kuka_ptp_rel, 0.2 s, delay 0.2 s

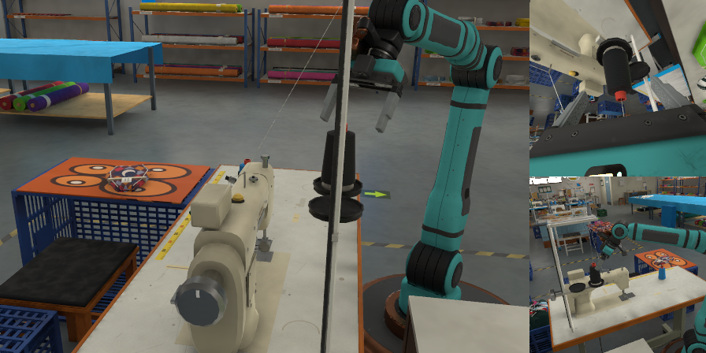R joints -15 -16 95 -1 65 1, 589 135 415, 56 14 -82, -24 97 0, 110. Camera 1287 816 640, -55 -76 -33, -81 58 1

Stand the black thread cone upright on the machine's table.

PTP_REL {A1 0.04, A2 1.01, A3 1.29, A4 0.01, A5 -2.31, A6 -0.02}
